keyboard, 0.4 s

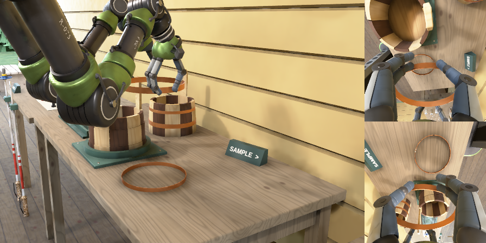R -47 204 1085, -5 100 7, -83 0 -56, 44, tips 0 -32 146, 12 30 147, -12 31 147. L -140 203 1288, 4 99 -10, 97 -1 26, 44, tips 0 31 146, 12 -30 147, -12 -30 147. Base. Camera 481, 0 27 96, 100 0 0

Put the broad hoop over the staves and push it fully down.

R> a61 r26 w64 q4 x2 thumb 0 1 1 middle 0 -1 -1 L> a73 r26 w56 q4 x2 thumb 0 -1 -1
